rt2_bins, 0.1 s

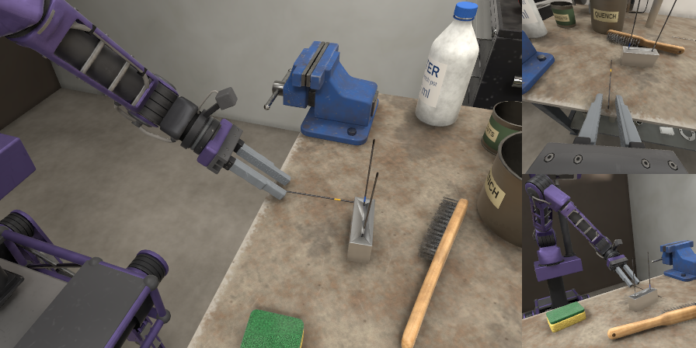R 568 236 14, 82 8 -56, 10 -100 -1, 24. Camera 735 -230 479, -29 69 -66, 93 36 -4

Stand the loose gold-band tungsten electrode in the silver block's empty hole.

0 128 128 128 128 128 128 180
